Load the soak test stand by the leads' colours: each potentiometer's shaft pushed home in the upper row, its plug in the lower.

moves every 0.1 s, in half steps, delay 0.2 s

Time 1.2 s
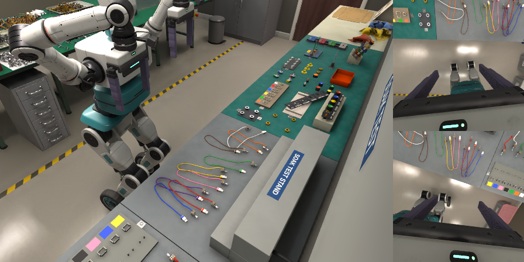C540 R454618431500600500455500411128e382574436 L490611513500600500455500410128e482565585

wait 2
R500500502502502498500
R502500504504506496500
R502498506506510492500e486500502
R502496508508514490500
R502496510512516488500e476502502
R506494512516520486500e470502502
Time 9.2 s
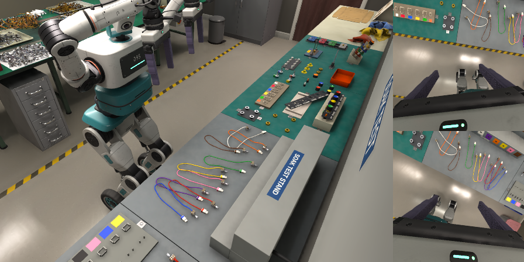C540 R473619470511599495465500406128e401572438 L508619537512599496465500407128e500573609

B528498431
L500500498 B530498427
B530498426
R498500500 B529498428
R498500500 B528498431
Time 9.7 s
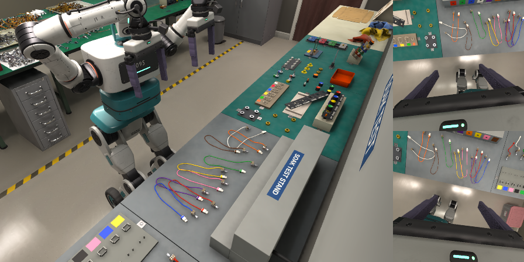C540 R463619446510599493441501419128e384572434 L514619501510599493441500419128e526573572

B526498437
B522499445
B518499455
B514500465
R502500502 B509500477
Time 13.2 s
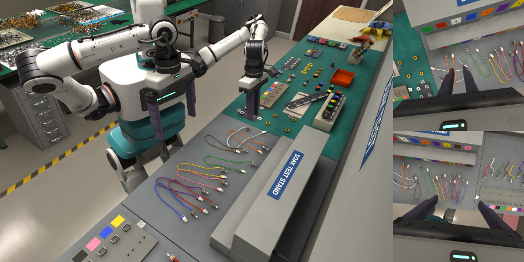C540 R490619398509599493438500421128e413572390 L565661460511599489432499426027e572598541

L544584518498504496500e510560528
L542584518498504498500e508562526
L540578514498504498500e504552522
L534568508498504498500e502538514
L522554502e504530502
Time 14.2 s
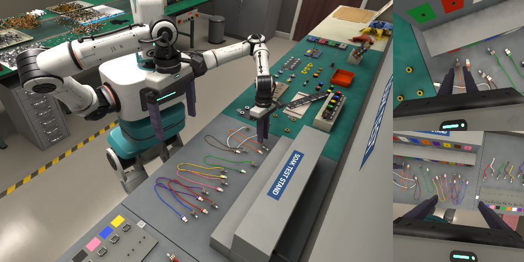C540 R490619398509599493438500421128e413572390 L580693465514598486428500431027e576619549

hold
L502514496
L504526494
L504530496
L504528498
L504524496
L504520496e504514494
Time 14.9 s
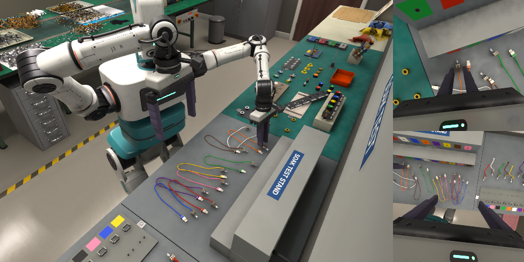C540 R490619398509599493438500421128e413572390 L581699464514598486428500431027e577620547

L502516496
L502512500
L502506500
L500502500
hold
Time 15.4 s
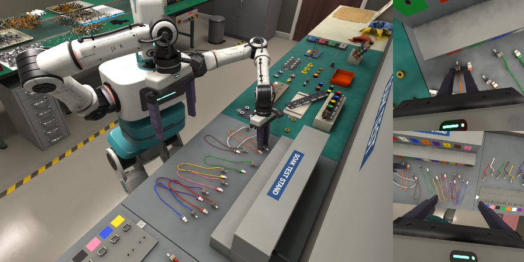C540 R490619398509599493438500421128e413572390 L582703464514598486428500431027e577622547

L500500500500500500473
hold
hold
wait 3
L500496500
L500478500500508500500
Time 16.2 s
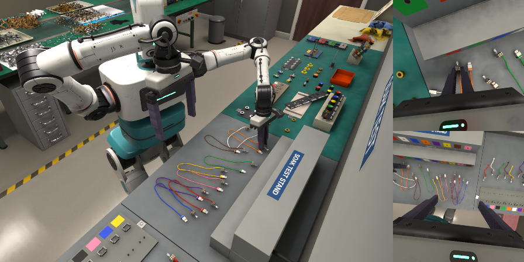C540 R490619398509599493438500421128e413572390 L582703464514598486428500431014e577622546

L494458504500516500500
L474460522500524500500
L454472542500530500500
L442484554500532500500
L438498558502530502500
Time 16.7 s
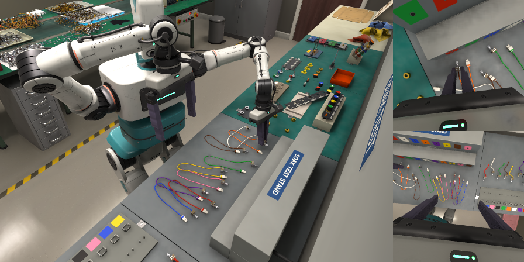C540 R490619398509599493438500421128e413572390 L578696467512598484419500442014e574623555

L456520542502522502500
L478540522502512502500
L494540506502506500500
L504530498500502500513
L504518498
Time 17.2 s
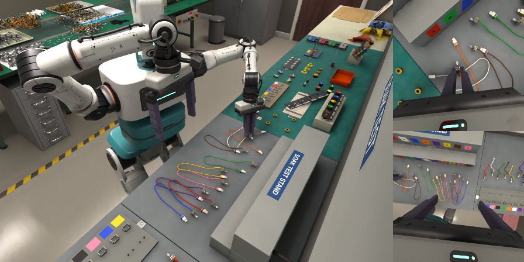C540 R490619398509599493438500421128e413572390 L567700478508598482408500460014e569630564

hold
hold
hold
L500502498
L500496498
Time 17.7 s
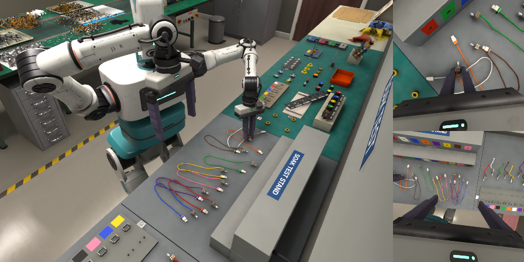C540 R490619398509599493438500421128e413572390 L568703478508598482408500460027e569630564

L498478502
L498462506
L496458508
L496462506
L498476504
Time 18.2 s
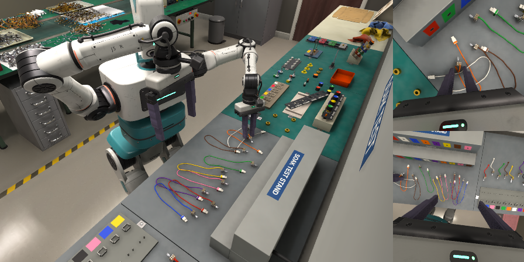C540 R490619398509599493438500421128e413572390 L567697478508598482408500460027e568630565

hold
hold
hold
hold
L500480486500496500500
L496460470500490500500
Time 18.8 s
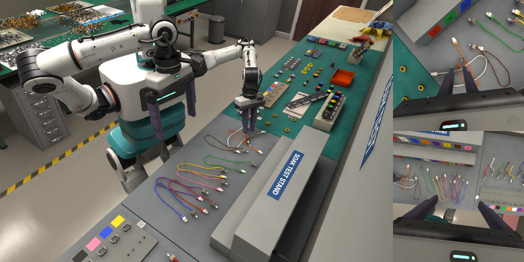C540 R490619398509599493438500421128e413572390 L567693479508598482408500460027e567630566

L486454448502488500500e536444438
L476458430502486500500
L464468420500482500500
L452482414500482502500
L448490412500484500500
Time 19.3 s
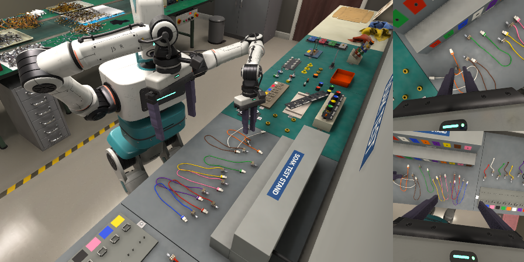C540 R490619398509599493438500421128e413572390 L561682463510598484414500449027e576615546

L448492410498484500500
L448492410498482502500e494454382
R500504500500500500460 L448492412498482502500e482458384
R502524494500500500460 L448490412500484500500
R506546488500502498460 L448490412500484500500
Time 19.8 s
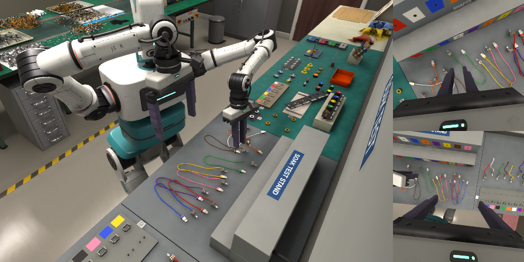C540 R490620398509599492438500421128e413572390 L547679439512598487424501435027e576601512

R510570484 L450492412498484502500
R512586482498502498500e498522478 L450492414498484502500
R512594478498504498460e500524478 L460492426498484500500
R512596476498504496460e502526476 L472492444498486500500
R514598478498504496460e506528476 L496496482498490500500
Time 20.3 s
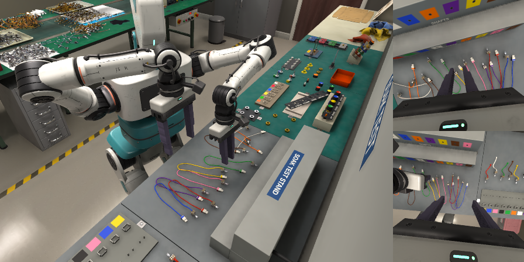C540 R493640393510599491436500423088e413578384 L533677416514598489436501423027e565597484

R514598480498504498460e512528476 L514498516498492500500
R514596478498502498473e516530476 L516498518
R512596478498502496500e518530478 L506500506
R512598476498504496500e520532480
R512596478498504498500e526532482
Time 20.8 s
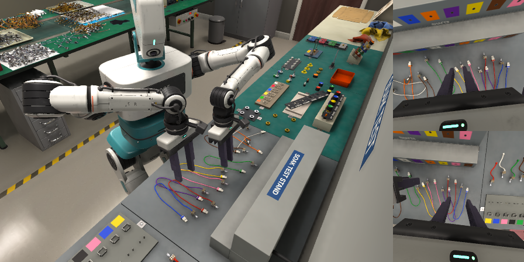C540 R497667387512599489434500425027e417586377 L534676415514598489441500420027e565596484

R512590480498502498500e526532482
R510580482498502496500e524530484
R508560486498502498500
R506542490
R504522494
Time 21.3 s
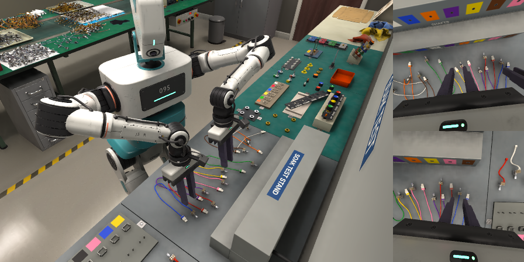C540 R499690382513598488432500427027e424594373 L534676415514598489441500420027e565596484

hold
hold
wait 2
R502512498e498516492
R504526496e502532486
R504530496
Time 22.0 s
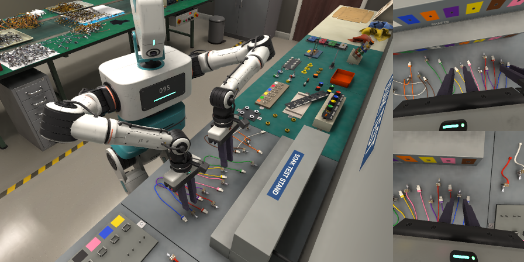C540 R500693381514598487432500427027e425597372 L534676415514598489441500420027e565597484

R504526496
R502524498
R502520498
R504516496
R502512498
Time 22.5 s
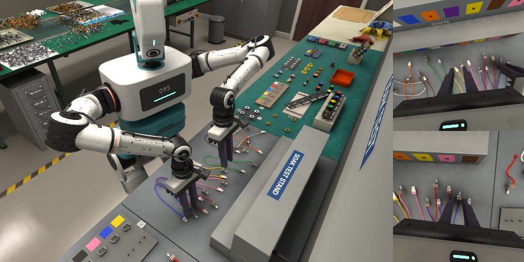C540 R501701380514598487432500427027e427602370 L534676415514598489441500420027e565597484

R500506500
R500502500
hold
R500500500500500500473
R500500500
hold
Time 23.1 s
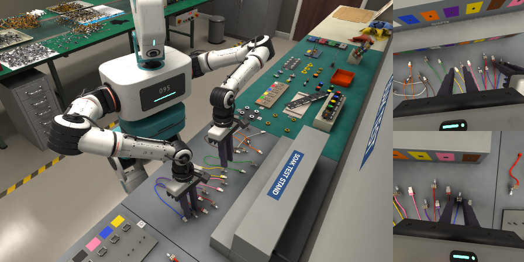C540 R501703380514598487432500427027e428603370 L534676415514598489441500420027e565597484

hold
hold
hold
R498496502500494500500
R494488506500480500500
R488486510500472500500
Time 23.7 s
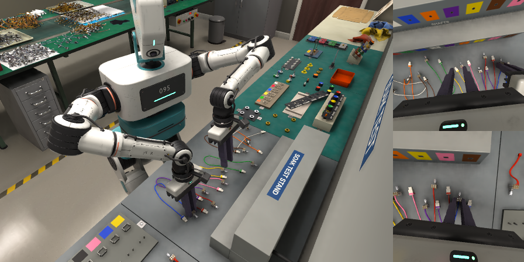C540 R501703380514598487432500426014e427603370 L534676415514598489441500420027e565597484

R482492514500470500500
R482502514500474500500
R488512510500486500500
R492514506500494500513
hold
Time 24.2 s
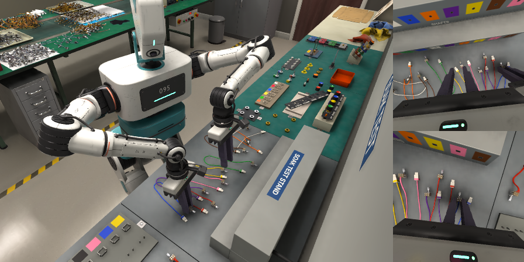C540 R498702383517598491452500413014e421604368 L534676415514598489441500420027e565597484

hold
hold
hold
hold
R498488502
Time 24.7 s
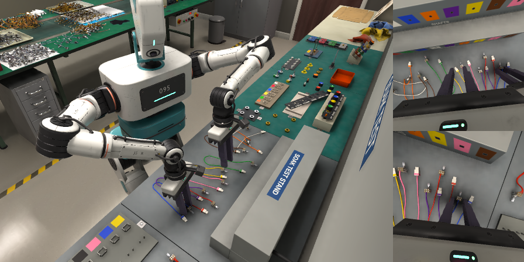C540 R497703383517598491453500412027e421604368 L534676415514598489441500420027e565597484

R496468504e490480506
R494458504e484476508
R492458504e482478508
R494470502
R498486500
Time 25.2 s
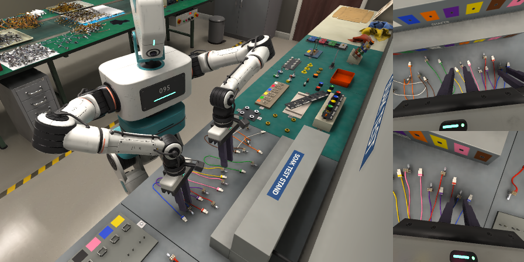C540 R496696384517598491453500412027e418600370 L534677415514598489441500420027e565597484

hold
R500500500
hold
hold
R498496480506504498497 L490508486
R494490458510506496500 L478518468e480504464
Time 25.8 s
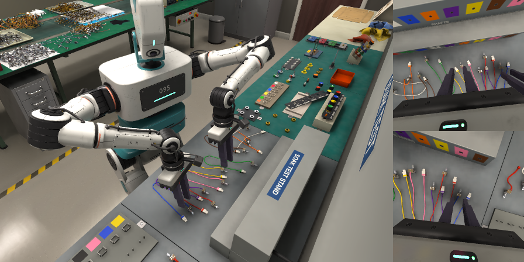C540 R495693384517598491453500412027e417599370 L534676415514598489441500420027e565597484

R490484438514508494500 L466526452e468508448
R490480426514512492500 L458532444e462516438
R492482424514512492500 L454536438e456524434
R492484432514510494500 L454538436e452526436
R492486446510508494500 L460536440498502498500
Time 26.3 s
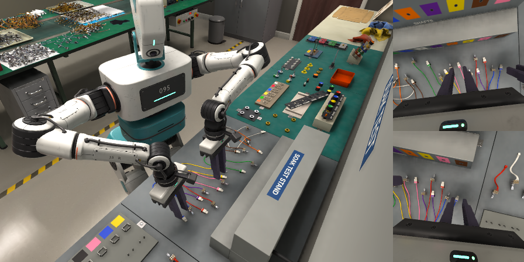C540 R493689367522597502446514417024e405605368 L524684402514598490441500420027e556600469

R496490462506506496500 L468532448
R498496482504504498500 L484530464
R500498494 L498524478
L502514490
R500500500498500500500
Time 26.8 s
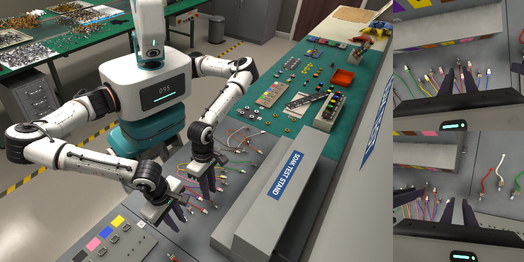C540 R492686359526596507442521421024e402608368 L518693390515598489440501420027e547608458

L502500500
hold
hold
hold
L502514498
L504526496
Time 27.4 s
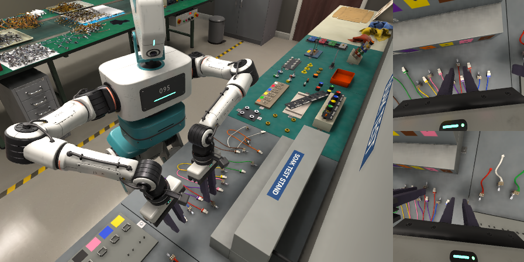C540 R492686359526596506442521421024e402608368 L518693390515598489440500420027e547608458

L506530496
L506526498
L504522500
L502518498
L502516498
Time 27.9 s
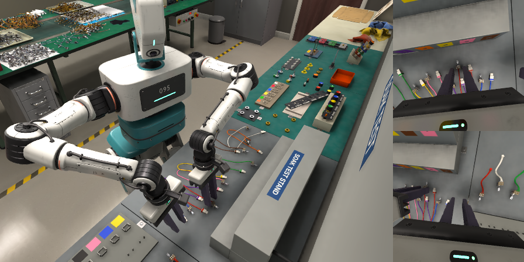C540 R492686359526596506442521421024e402608368 L519700389515598489440500420027e547612457

L502514498
hold
hold
L500500500498500500473
hold
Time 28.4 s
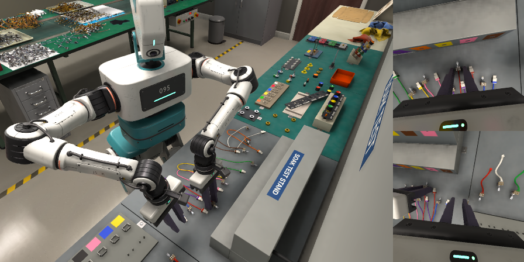C540 R492686359526596506442521421024e402608368 L520703388515598489440500420027e547614457

hold
hold
hold
hold
L500496500
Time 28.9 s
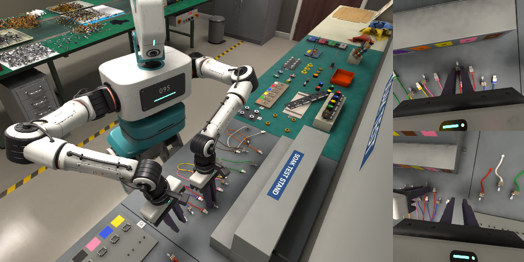C540 R492686359526596506442521421024e402608368 L520703388515598488440500420014e548614457

L498476502e496480502
R502500504500500500503 L496454506
R508502520498498502500 L500444516490500508500
R516506540498494506500 L508446528480500516500
R526508560496492508500 L526464544476500520500
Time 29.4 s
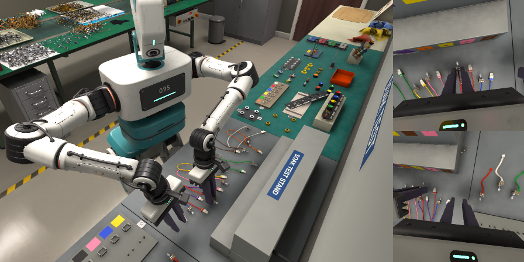C540 R492687360525597506443520421024e403607368 L519695390513598485440496420014e550608461

R530510574494490510500e556476504 L540486554474500522500
R534512580494490510500e568470510 L544496558472500524500
R534512584494490510500 L546500562474500524500e576524632
R534512586492488510500 L546500560474500522500
R534512584492488510500 L544500556474500520500
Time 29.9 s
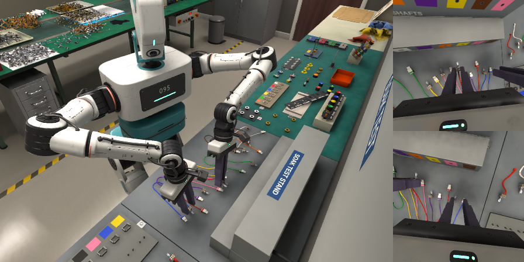C540 R501690380516599503449511415027e419601369 L530690405493591460444463426014e574609492

R532512578494490510500 L536500548478500518500
R528510568496492508500 L528500536484500514500
R520508552496494506500 L516500518
R514506536498494504500
R508502518 L500500500
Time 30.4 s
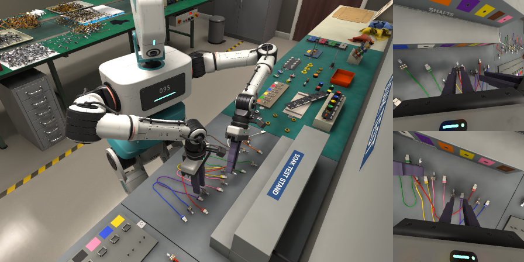C540 R509693400507600497456500410027e440598376 L538689416481581444451443434014e582618520

hold
hold
hold
hold
R500514502496504496500e502494504
R502528504494506492500e502494504
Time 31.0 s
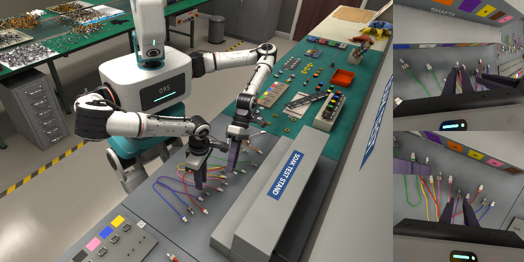C540 R510693403506600497458500409027e442598376 L538689416481581445451443434014e582618520

R504530502498504492500e504502500
R502526500e506508498
R502524498e508512498
R502522498
R502516500
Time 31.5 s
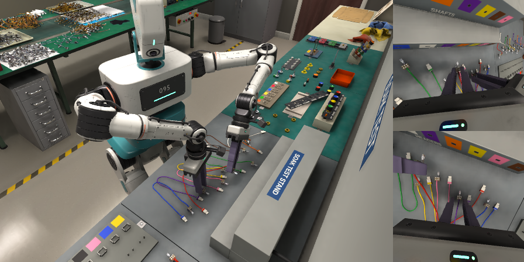C540 R510700403511599495455500411027e444599377 L538689416481581445451443434014e582618520

R502512500
R502508498
hold
hold
R498500500498500500473
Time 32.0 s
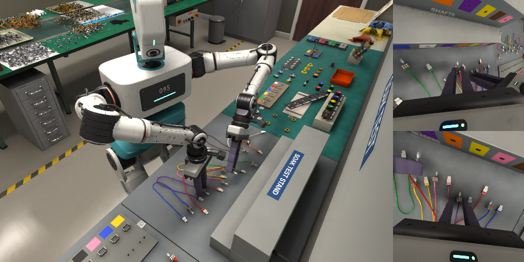C540 R511703403511599495455501411027e445601376 L538689416481581445451443434014e582618520

hold
hold
hold
R500496500
R498478502
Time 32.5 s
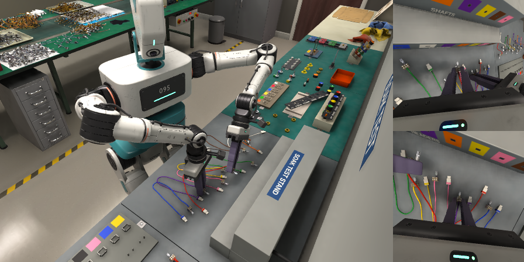C540 R511703403511599494455500411014e445600377 L538689416481581445451443434014e582618520

R492460502502502500500
R482458490510504494500
R472468476518504490500 L498500496
R468480468522506486500 L488504478510500492500
R466488466526508484500 L478508458520500484500e486466398
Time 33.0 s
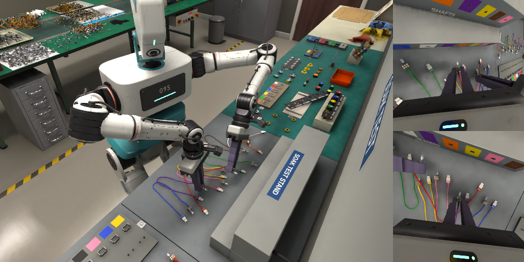C540 R507695400515599501453508412014e433599373 L538689416481581445451443434014e582618520

R466492464526508482500 L470512446526500480500e470456370
R466494464526508482500 L466512442528498478500e452460360
R466492464526510484500 L466512442528498478500e438468364
R466492464526510482500 L466512442526500478500
R468492466524508482500 L466512440526500478500
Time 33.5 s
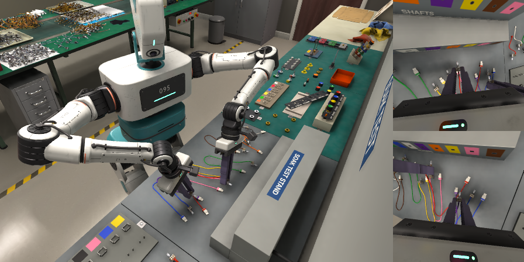C540 R498692391532592523450537422014e404611366 L530693401497594466444470423014e571609485

R468492466522508482500 L464514442526500478500
R472494472518506484500 L468524450522502482500
R480496480514504488500 L476534460516500486500
R492498490508502494500 L488538476
R498500496 L496532492500500498513
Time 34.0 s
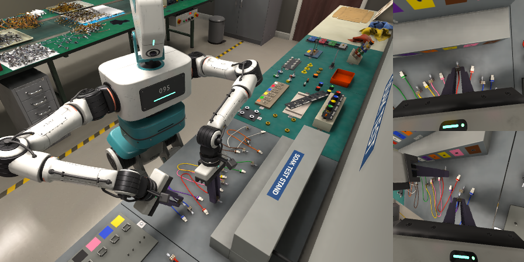C540 R490690382548579537453559434014e384622369 L521699387515598489441500419014e548612457

L502518500
hold
hold
L500496500
L496480502e498482504
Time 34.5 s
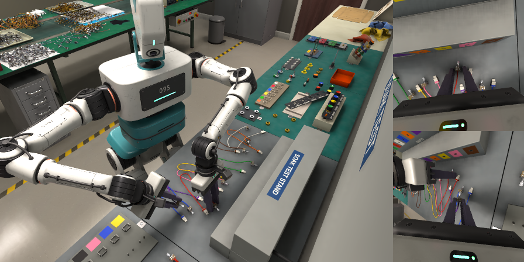C540 R489690382549579538453560435014e384622370 L521703386516598489441500419027e547615456

L496460508e502470510
L506450522494500504500e528464532
R502500504498500502500e506490500 L520452538490500510500e556462558
R518502518488498508500 L536464552484500514500
R532506532478494516500 L548478562478500516500
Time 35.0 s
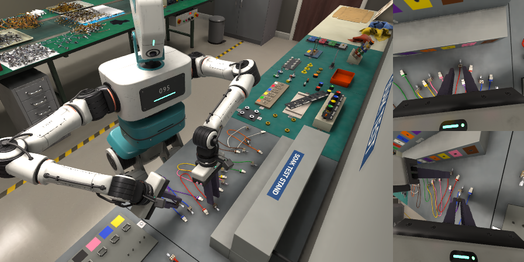C540 R489690382548579538453560435014e384622370 L522693391512598485441495420027e553607463

R540510538472490518500 L552486568478502518500
R542510540470490518500 L552486568478502520500
R540510542468492518500 L548486562480500518500
R542508542468492518500e616436512 L542488556482500516500e544520616
R542508540468490516500e622440524 L532492542486500512500
